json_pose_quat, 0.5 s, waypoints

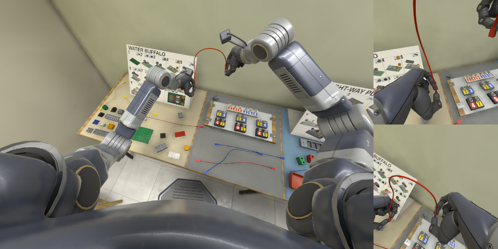R 576 -117 366, 8 22 -97, 99 -10 6, 0, tips 19 35 106, 20 55 108, 6 45 63, -10 43 56, -22 42 50. L 570 14 232, -5 -51 -86, -100 9 1, 0, tips 18 -35 106, 20 -55 109, 7 -45 63, -10 -42 56, -22 -42 51. Base. Camera 101 5 730, 49 5 -87, 9 -100 0
{"right": {"position": [0.576, -0.117, 0.366], "rotation": [0.051, -0.733, -0.670, -0.104], "gripper": 0.000, "thumb": [0.019, 0.035, 0.106], "index": [0.020, 0.055, 0.108], "middle": [0.006, 0.045, 0.063], "ring": [-0.010, 0.043, 0.056], "little": [-0.022, 0.042, 0.050]}, "left": {"position": [0.570, 0.014, 0.232], "rotation": [0.196, 0.651, -0.712, 0.176], "gripper": 0.000, "thumb": [0.018, -0.035, 0.106], "index": [0.020, -0.055, 0.109], "middle": [0.007, -0.045, 0.063], "ring": [-0.010, -0.042, 0.056], "little": [-0.022, -0.042, 0.051]}, "base": [0.000, 0.000, 0.000]}

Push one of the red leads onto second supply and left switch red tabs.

{"right": {"position": [0.639, -0.235, 0.225], "rotation": [0.120, -0.756, -0.613, -0.196], "thumb": [0.020, 0.042, 0.103], "index": [0.021, 0.047, 0.103], "middle": [0.006, 0.044, 0.063], "little": [-0.022, 0.042, 0.051]}, "left": {"position": [0.638, -0.088, 0.227], "rotation": [0.171, 0.630, -0.734, 0.187], "thumb": [0.019, -0.043, 0.102], "index": [0.021, -0.046, 0.103], "middle": [0.007, -0.044, 0.064], "ring": [-0.010, -0.042, 0.057], "little": [-0.021, -0.042, 0.051]}}
